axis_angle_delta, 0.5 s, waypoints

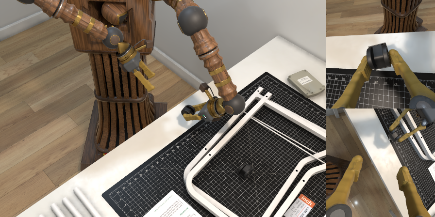R 361 172 930, 13 59 -79, 98 5 20, 69. L 422 330 831, -36 -62 -69, -86 51 -1, 32. Camera 1299 253 1878, -65 -2 -76, -5 100 1

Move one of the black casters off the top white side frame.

right position: 0.0 3.5 -4.4; rotation: 0.42 0.20 -0.89 25.4; gripper: 6.1
left position: -0.8 -2.0 -5.4; rotation: 0.19 0.09 -0.98 1.1; gripper: 2.3
